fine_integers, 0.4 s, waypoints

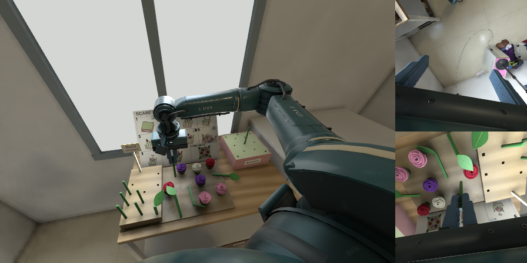R 435 -178 202, 0 0 -100, 44 90 1, 7. L 269 337 359, 0 -1 -100, -48 88 -1, 110. Base. Head -36 37. Camera 100 -50 595, 65 -46 -60, -58 -81 0
43479,-17818,20214,7132,30562,89,687,26851,33715,35907,7686,-30408,120,11000,0,0,0,-6207,6473

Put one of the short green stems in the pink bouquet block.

39086,-31756,20820,13386,28424,86,0,26835,33706,35921,7688,-30415,104,11000,-18,-12,-2,-6204,6473
